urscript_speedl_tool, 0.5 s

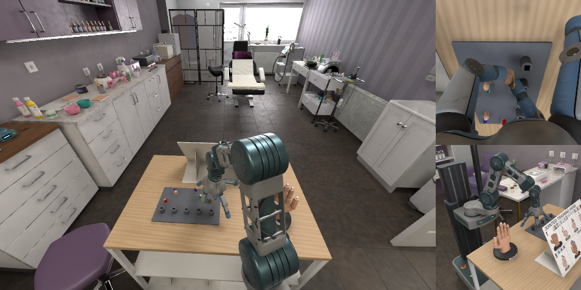R -27 675 481, -9 100 2, -74 -5 -67, 11, tips 0 -15 155, 108 0 150, 0 15 156, -109 0 149. Base. Camera 753, 0 59 81, 100 0 0

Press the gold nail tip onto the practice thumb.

speedl(in_tool([0.133, -0.126, -0.203, 0.09, 0.04, 1.50]), a=5)
rq_move(255)
set_thumb([0.000, 0.000, 0.000])
set_index([-0.015, 0.000, 0.008])
set_middle([0.000, -0.003, -0.003])
set_ring([0.014, 0.000, 0.008])
set_base([0.000, 0.000, 0.000])
